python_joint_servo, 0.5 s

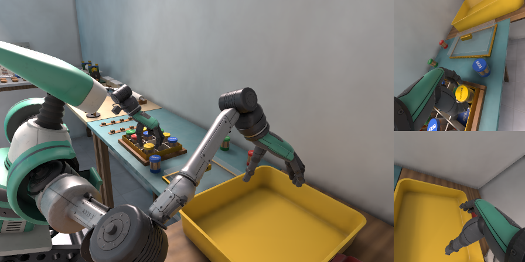R joints 141 80 -86 98 -107 95 -139, 551 -471 189, 0 0 -100, 87 -50 0, 96, tips 15 -12 123, 21 106 124, 4 106 125, -13 107 122, -28 104 102. L joints 130 57 -90 131 85 -65 38, 473 67 66, 1 1 -100, -76 65 0, 46, tips 15 -16 124, 24 -77 126, 6 -77 125, -10 -41 62, -21 -40 56. Torso joints 78. Base. Camera 81 -819 541, 53 75 -39, 83 -56 4
right.servo_j([2.464, 1.398, -1.498, 1.708, -1.872, 1.665, -2.420])
right.gripper.move(0.096)
right.move_thumb(0.015, -0.012, 0.123)
right.move_index(0.021, 0.106, 0.124)
right.move_middle(0.004, 0.106, 0.125)
right.move_ring(-0.013, 0.107, 0.122)
right.move_little(-0.028, 0.104, 0.102)
left.servo_j([2.272, 0.999, -1.567, 2.291, 1.486, -1.142, 0.662])
left.gripper.move(0.046)
left.move_thumb(0.015, -0.016, 0.124)
left.move_index(0.024, -0.077, 0.126)
left.move_middle(0.006, -0.077, 0.125)
left.move_ring(-0.010, -0.041, 0.062)
left.move_little(-0.021, -0.040, 0.056)
torso.move(0.078)
base.move(0.000, 0.000, 0.000)

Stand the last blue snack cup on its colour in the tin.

right.servo_j([2.462, 1.399, -1.500, 1.709, -1.873, 1.663, -2.419])
left.servo_j([2.299, 0.910, -1.476, 2.192, 1.655, -1.171, 0.493])
left.gripper.move(0.053)
left.move_thumb(0.015, -0.013, 0.124)
left.move_index(0.024, -0.080, 0.126)
left.move_middle(0.006, -0.080, 0.125)
left.move_ring(-0.010, -0.041, 0.066)
left.move_little(-0.021, -0.039, 0.059)
